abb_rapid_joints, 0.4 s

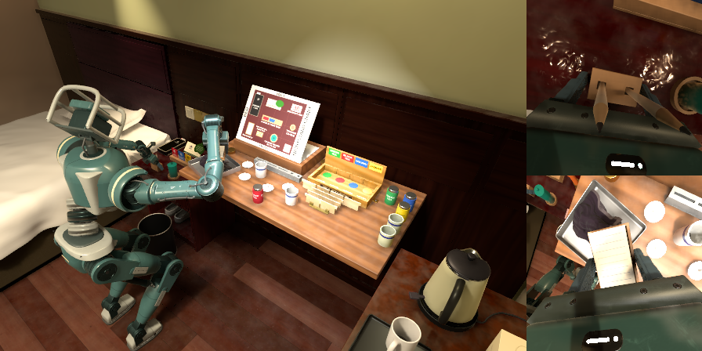R joints 107 63 -75 103 -77 93 6, 468 -269 437, 33 25 -91, 62 -79 0, 68. L joints 59 56 -87 65 -104 39 15, 568 448 8, 42 1 -91, 1 -100 0, 90. Torso joints 224. Base. Camera -460 -1269 1239, 64 51 -57, 62 -78 0
T_ROB_R: MoveAbsJ [106.8,62.8,-74.5,103.2,-77.2,93.1,6.4], vmax, fine, tool0;
T_ROB_R: g_MoveTo 67.7;
T_ROB_L: MoveAbsJ [59.5,55.6,-86.7,64.5,-103.7,38.6,15.0], vmax, fine, tool0;
T_ROB_L: g_MoveTo 89.8;
Set_torso [223.6];
Set_base [0.0,0.0,0.0];

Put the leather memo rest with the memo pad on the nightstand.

T_ROB_R: MoveAbsJ [107.1,62.8,-74.3,103.5,-77.0,93.3,6.8], vmax, fine, tool0;
T_ROB_R: g_MoveTo 61.0;
T_ROB_L: MoveAbsJ [60.6,57.6,-86.5,67.9,-104.7,40.2,16.4], vmax, fine, tool0;
Set_base [0.0,0.2,0.0];
